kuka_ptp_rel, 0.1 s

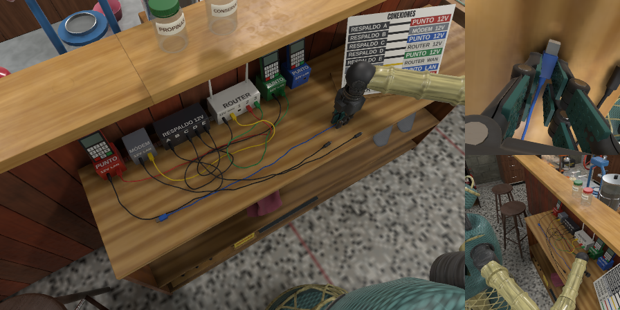R joints 98 81 76 115 -91 -85 131, 602 -491 21, -1 0 -100, -99 12 1, 14. Torso joints 523. Base. Camera 293 189 958, 40 -26 -88, -59 -81 -3

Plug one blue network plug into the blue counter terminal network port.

PTP_REL {A1 0.61, A2 -0.22, A3 0.23, A4 -0.25, A5 0.50, A6 -0.71, A7 -1.07}
GRIP(0.0)
